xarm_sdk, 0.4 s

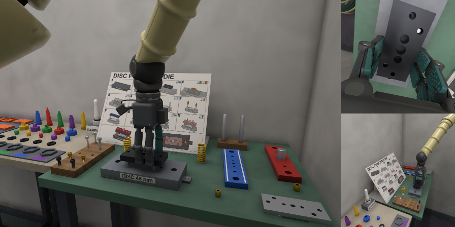R 548 -325 865, 0 1 -100, 98 -22 0, 56. Base. Camera 21 -429 1114, 97 8 -24, 8 -100 0
arm.set_servo_cartesian([548.1, -325.4, 865.0, -179.9, -0.3, 77.5])
arm.set_gripper_position(424)
base.move(0.0, 0.0, 0.0)

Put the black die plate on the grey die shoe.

arm.set_servo_cartesian([548.4, -325.2, 858.4, -179.9, -0.5, 77.5])
arm.set_gripper_position(348)
